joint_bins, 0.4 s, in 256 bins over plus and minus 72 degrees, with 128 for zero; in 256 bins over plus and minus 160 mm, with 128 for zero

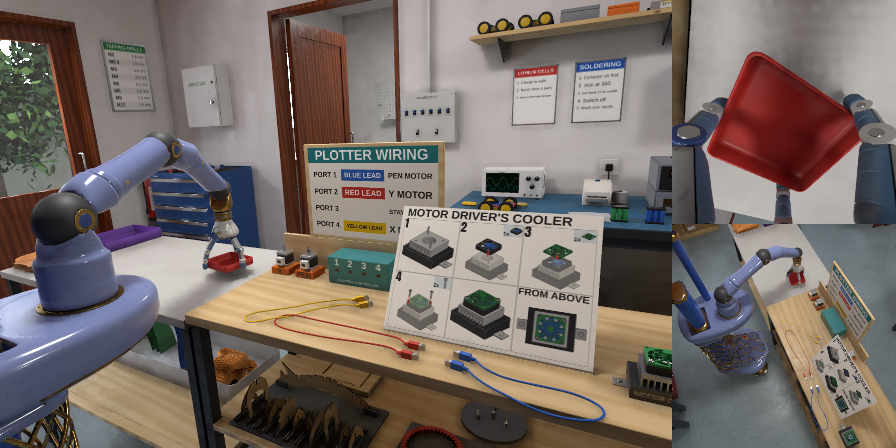R joints -13 64 5 62 -7 55 -63, 640 164 25, 0 -1 -100, 13 99 -1, 133, tips 0 -73 148, 69 40 147, -62 34 147. Torso joints 579. Base. Camera -377 -893 485, 83 50 -24, 50 -86 -6

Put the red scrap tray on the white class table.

127 133 125 126 131 124 127 213 128 128 128 129 127 128 130 128 128 128 128 128 128
